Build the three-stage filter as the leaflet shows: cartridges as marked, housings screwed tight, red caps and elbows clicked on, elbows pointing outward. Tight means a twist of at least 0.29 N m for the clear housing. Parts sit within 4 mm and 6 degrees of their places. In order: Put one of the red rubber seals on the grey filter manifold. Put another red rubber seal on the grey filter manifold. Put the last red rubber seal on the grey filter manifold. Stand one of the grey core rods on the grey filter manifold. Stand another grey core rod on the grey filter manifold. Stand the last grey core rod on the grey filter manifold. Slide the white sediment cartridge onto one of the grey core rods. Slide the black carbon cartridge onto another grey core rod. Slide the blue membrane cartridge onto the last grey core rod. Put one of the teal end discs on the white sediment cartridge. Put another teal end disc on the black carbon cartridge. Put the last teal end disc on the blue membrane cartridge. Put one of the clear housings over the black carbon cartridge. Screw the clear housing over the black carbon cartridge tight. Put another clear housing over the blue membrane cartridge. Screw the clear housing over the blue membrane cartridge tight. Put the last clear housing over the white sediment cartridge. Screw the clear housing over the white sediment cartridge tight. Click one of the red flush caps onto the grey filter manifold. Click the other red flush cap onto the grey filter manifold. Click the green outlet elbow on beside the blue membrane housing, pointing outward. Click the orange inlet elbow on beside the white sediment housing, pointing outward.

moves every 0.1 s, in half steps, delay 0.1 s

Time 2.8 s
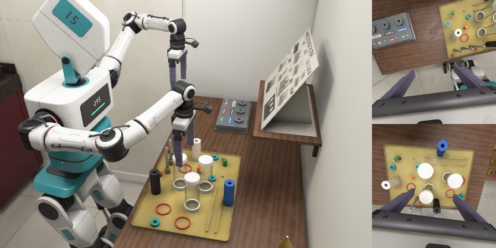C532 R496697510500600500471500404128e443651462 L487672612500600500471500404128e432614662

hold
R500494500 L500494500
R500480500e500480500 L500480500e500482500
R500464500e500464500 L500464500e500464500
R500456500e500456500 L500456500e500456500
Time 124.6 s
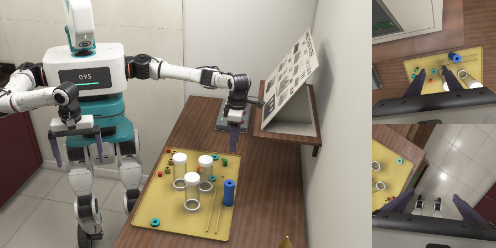C532 R407685483500600500402500481128e339640508 L542696516499600500478500402057e521654583

L485536405499488497500
L486548412499490497500
L490556436498492499500
L496558461
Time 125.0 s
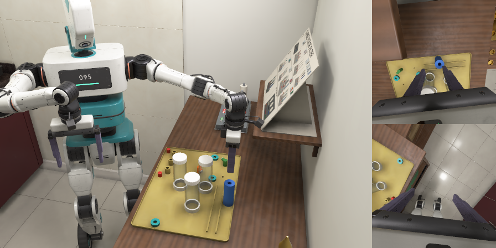C532 R407685483500600500402500481128e339640508 L539704499499600501485501401057e514655568

L501550483499498497500
L503534495
L501516498498500499500
L501504498
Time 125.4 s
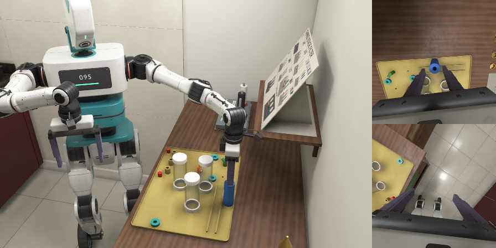C532 R407685483500600500402500481128e339640508 L538714495500600501487501401057e511658564

hold
hold
L498516499
L498534499
L498542499
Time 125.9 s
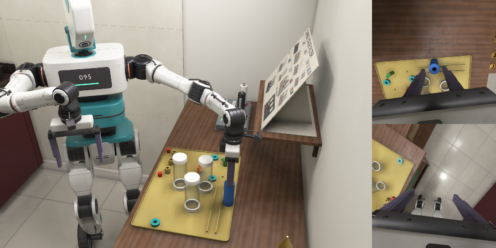C532 R407685483500600500402500481128e339640508 L538715495500600500487500401057e511659564

L499542497
L500534500
L500524500
hold
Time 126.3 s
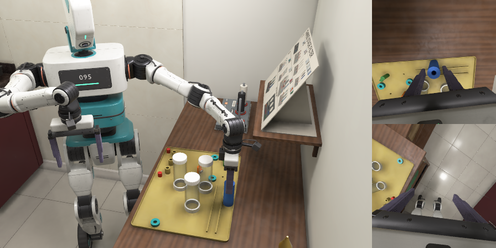C532 R407685483500600500402500481128e339640508 L538724495500600500487500401057e511663564

L500502500
L500500500498500499468
hold
hold
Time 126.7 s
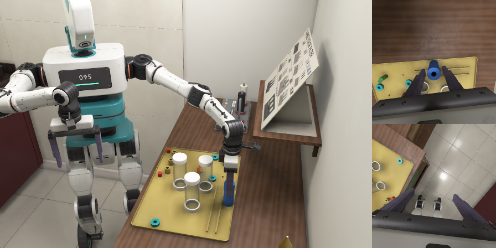C532 R407685483500600500402500481128e339640508 L538725495500600500487500401057e511663565

hold
hold
hold
hold
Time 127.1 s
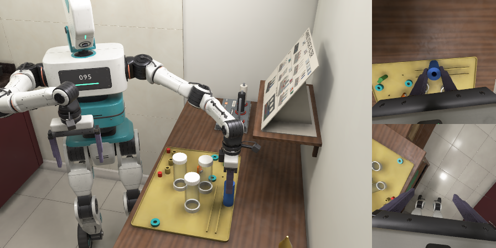C532 R407685483500600500402500481128e339640508 L538725495500600499487499401038e511663565

hold
L500480500
L500458500
L500432500
L500412500
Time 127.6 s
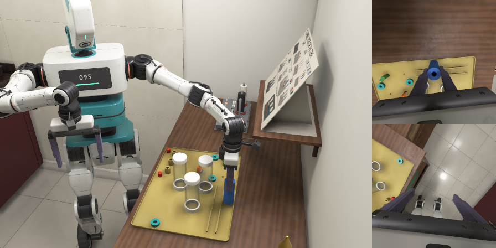C532 R407685483500600500402500481128e339640508 L538719495500600499487499401038e511660565

L500400500e501446489
L501398503e498442486
L503400517
L505408533
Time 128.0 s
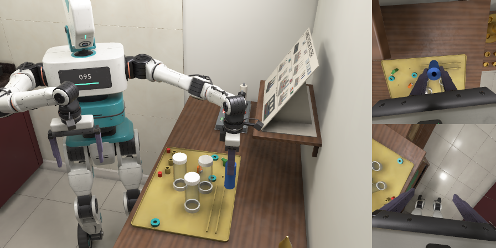C532 R407685483500600500402500481128e339639508 L538700495500600499487499401038e511651563

L511426558
L515450582e538488571
L517478596e544494595
L516498602e540502604
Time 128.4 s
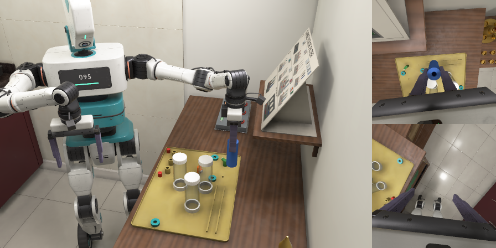C532 R407685483500600500402500481128e339639508 L541683507501600499487499401038e517647573

L516512602e533508604
L517520601e523506603
L517522601501502503500
L516522602
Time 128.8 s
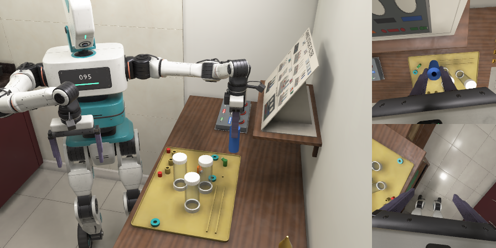C532 R407685483500600500402500481128e339640508 L545685532501600499487499401038e525648602

L516516602
L518508603
L519500601
L517494601502500501500
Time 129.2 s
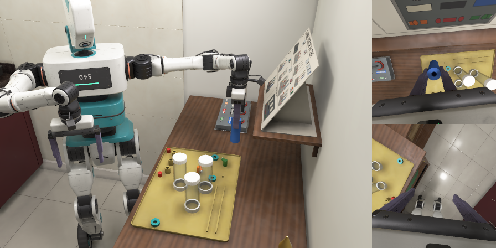C532 R407685483500600500402500481128e339640508 L549688552501600499486499401038e524646620

L517488601
L517480601
L517476601e464468572
L515474600e456450570
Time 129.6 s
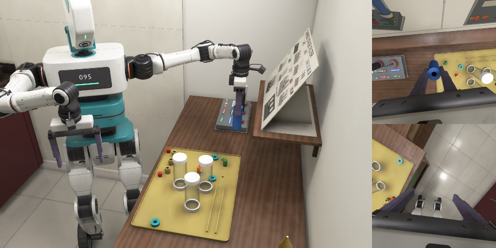C532 R407685483500600500402500481128e339640508 L553685578500600499486499401038e517639643

L516472598e451440563
L517470596e450438552
L519470597e451448543
L518472599e458470538
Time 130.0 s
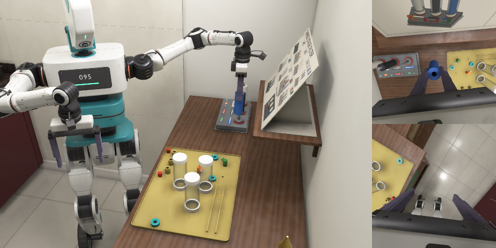C532 R407685483500600500402500481128e339640508 L557679600500600499486499401038e506626655

L517478601
L517484601
L518494599
L518504594
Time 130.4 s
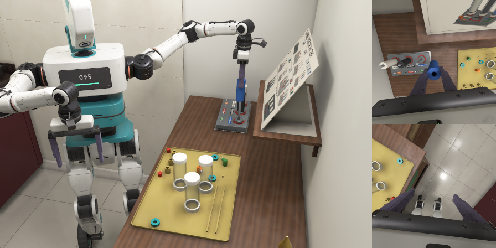C532 R407685483500600500402500481128e339640508 L560675619500600499486499401038e500625661

L513522577
L509536553
L505536527503502499500
L503528508
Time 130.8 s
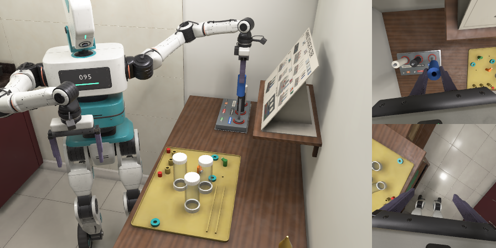C532 R407685483500600500402500481128e339640508 L563679636500600499486499401038e496627665

L500516500500500500500
hold
hold
hold
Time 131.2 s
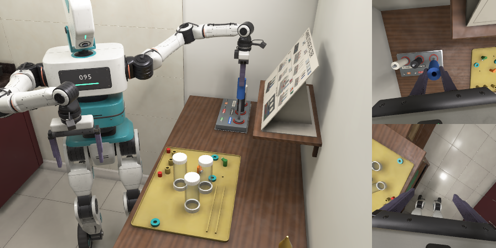C532 R407685483500600500402500481128e339640508 L564683637500600500485500401038e495629666

L500500500
L499502502
L499506502
L500508500
L500510500
L500512500
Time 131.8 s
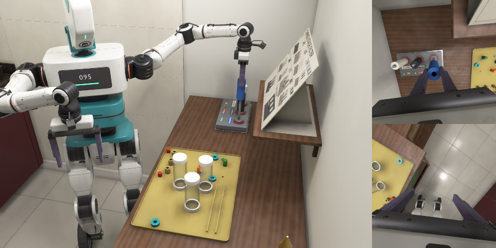C532 R407685483500600500402500481128e339640508 L564684637500600500485500401038e495629666

L500510500
L500508500
L500506500
hold
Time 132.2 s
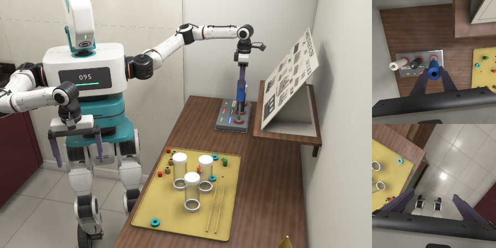C532 R407685483500600500402500481128e339640508 L564687637500600500485500401038e495630667

hold
hold
L500518500
L500540500
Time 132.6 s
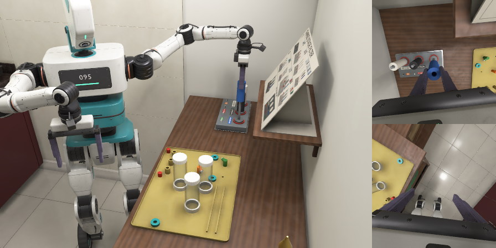C532 R407685483500600500402500481128e339640508 L564687637500600500485500401038e495630667

L500558500
L500570500
L500574500
L500570500
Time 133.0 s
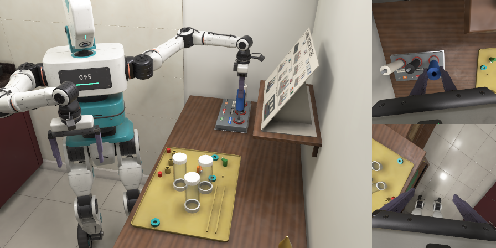C532 R407685483500600500402500481128e339640508 L564701637500600500485500401038e495635668

L500558500
L500544500
L500528500
L500518500500500500514
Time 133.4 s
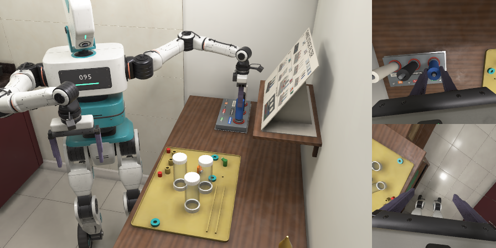C532 R407685483500600500402500481128e339640508 L564714637500600500485500401038e495639668

L500508500500500500510
L500502500
hold
hold
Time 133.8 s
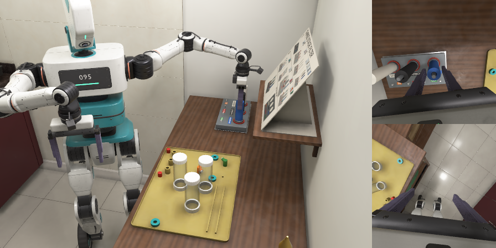C532 R407685483500600500402500481128e339640508 L564715637500600500485500401048e496640668

hold
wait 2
L500480500
L499458497500502500500
L494442489500506500500
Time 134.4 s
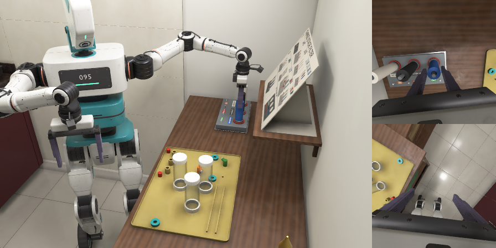C532 R407685483500600500402500481128e339640508 L564710637500600500485500401048e495638668

L489434477500512500500
L479450459500524500500
L471474444499532502503
L468492436499536502500
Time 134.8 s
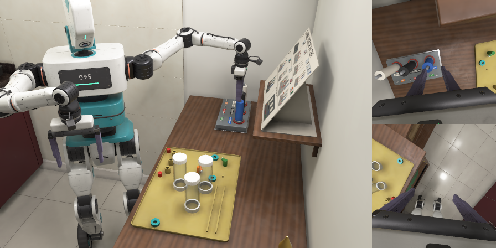C532 R407685483500600500402500481128e339640508 L560700630500600500472500404048e495635668

L469504435502536501500
L469512433500536500500
L469516435500536500500
L469520435499536502500e519514487
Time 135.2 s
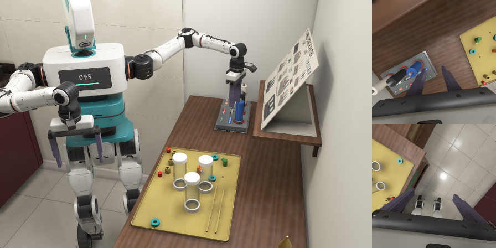C532 R407685483500600500402500481128e339640508 L553701616500600500446500416051e497634666

L469522435499536502500e524516482
L469522435498536499500
L469522435498536499500
L469522435499536502500
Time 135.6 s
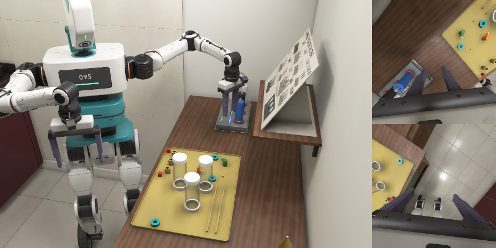C532 R407685483500600500402500481128e339640508 L546706601501600500425500434051e501637663

L469522435499536502500
L469524435500536500500
L469526435500536500500
L469530435500536500500
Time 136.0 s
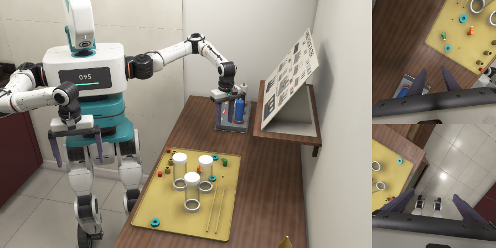C532 R407685483500600500402500481128e339640508 L539711587500600500410500457051e508638656

L468536436498536499500
L468544436498536499500
L469552439500534500500
L478558452500526500500
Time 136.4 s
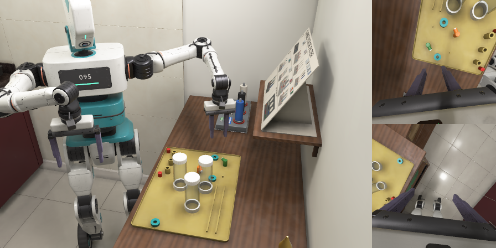C532 R407685483500600500402500481128e339640508 L531722571500600501401500487051e517641643

L486558469497518501500e516518470
L492546485e508512482
L498532495498502499500
L500518500
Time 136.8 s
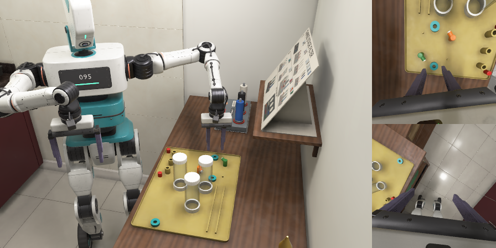C532 R407685483500600500402500481128e339639508 L529732566500600500400500495051e519643638

hold
L500498500500500500500
L500498500
L500502500
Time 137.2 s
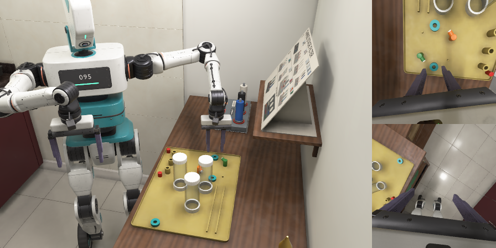C532 R407685483500600500402500481128e339640508 L529733566500600500400500496051e519643638

L500516500
L500530500
L500538500
L500540500500502500500
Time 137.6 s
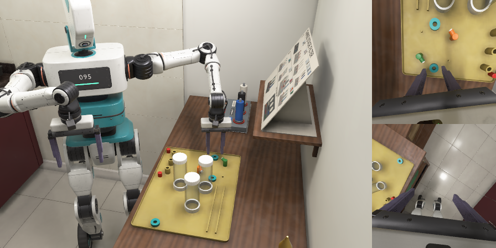C532 R407685483500600500402500481128e339640508 L529737566500600500400500496051e520643636

L501532498
L500520500
L500508500
hold
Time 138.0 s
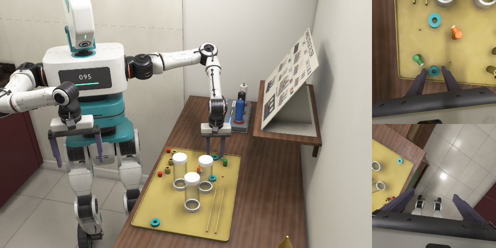C532 R407685483500600500402500481128e339640508 L529743566500600500400500496051e521644634

hold
L500500500500500500468
hold
hold
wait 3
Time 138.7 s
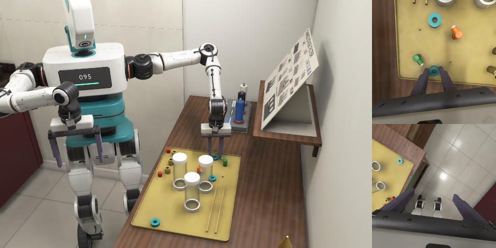C532 R407685483500600500402500481128e339640508 L529744566500600500400500496033e521644634

hold
hold
L501482503
L504460511500498500500
L512442532500494500500
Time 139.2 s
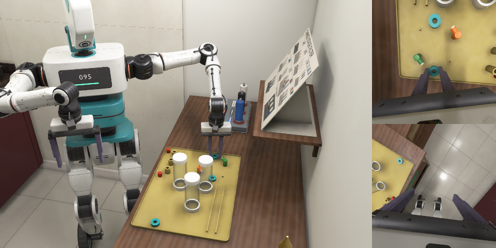C532 R407685483500600500402500481128e339640508 L529741567500600500400500496032e521643634

L520434556500492500500e469484561
L528436573500492500500e460484572
L531440581502490501500e456486570
L533446586502488501500e453482564
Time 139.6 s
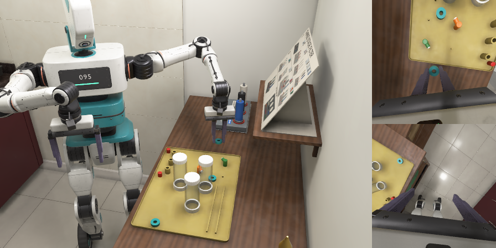C532 R407685483500600500402500481128e339640508 L534727580501600499400501490032e514640648

L534452589502488501500e451482559
L533454590502490501500
L535456591500490500500
L535458591500488500500
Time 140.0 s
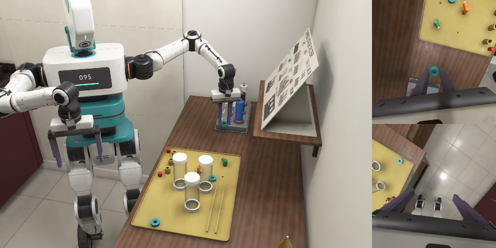C532 R407685483500600500402500481128e339640508 L543714602500600499402500481032e500635664

L535458591502488501500
L537456592503488499500
L537458592503488499500e470494521
L534460593500488500500e474498519
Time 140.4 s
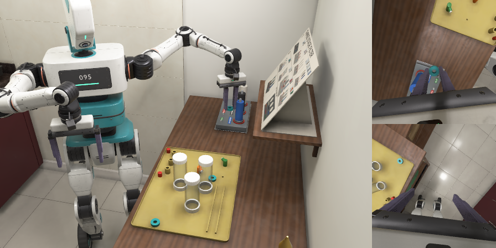C532 R407685483500600500402500481128e339640508 L549706620500600500404500473032e494633669

L537462592500488500500e482494511
L536466594503488499500e489492506
L538470595503488499500
L537472597501488498500
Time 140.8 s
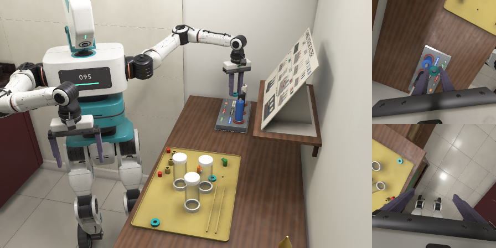C532 R407685483500600500402500481128e339640508 L559697643500600500407500463032e489632672

L539476597503488499500
L539482597503488499500
L539488597503488499500
L539496600503486499500
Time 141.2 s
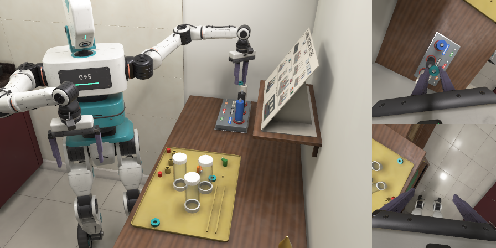C532 R407685483500600500402500481128e339640508 L566693662500600499410499456032e491632670

L538506595503488499500
L531524576503490499500
L523538555503492499500
L514538531
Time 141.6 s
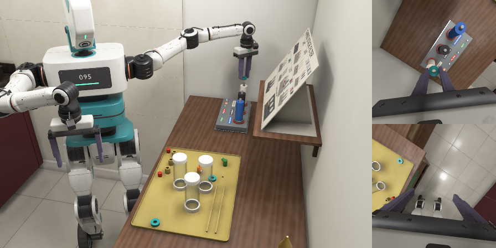C532 R407685483500600500402500481128e339640508 L573696681499600499415499448032e500635664

L508530511
L504516502
hold
hold
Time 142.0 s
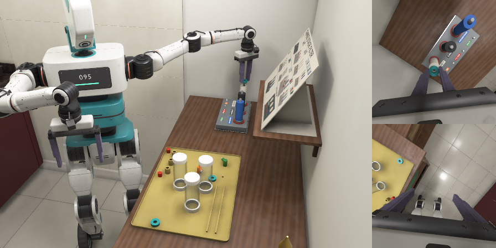C532 R407685483500600500402500481128e339640508 L574701684500600500415500447032e503638662

L500500500
hold
L498502499
L496504498
L498508499
L500510500
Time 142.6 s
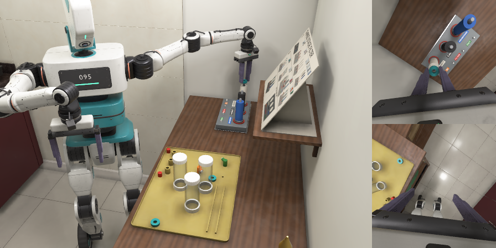C532 R407685483500600500402500481128e339640508 L574702684500600500415500447032e502639663

L500512500
L500512500
L499510502
L500510500
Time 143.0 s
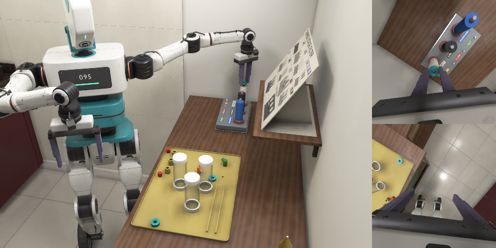C532 R407685483500600500402500481128e339640508 L574704684500600500415500447032e502640663

L500512500
L500510500
L500506500
L500504500500500500514
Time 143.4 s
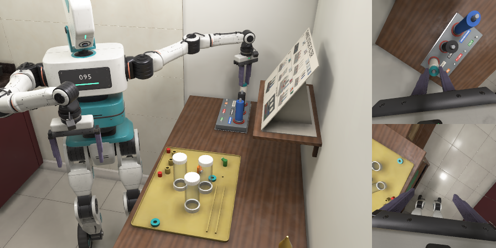C532 R407685483500600500402500481128e339640508 L574707684500600500415500447032e502641663

L500502500500500500510
hold
hold
hold
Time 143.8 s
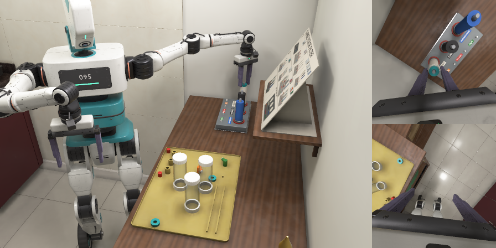C532 R407685483500600500402500481128e339640508 L574707684500600500415500447042e502641663

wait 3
L500482496500498500500
L498462486500496500500
L495458458500486500500
L494466429500476500500e478470514
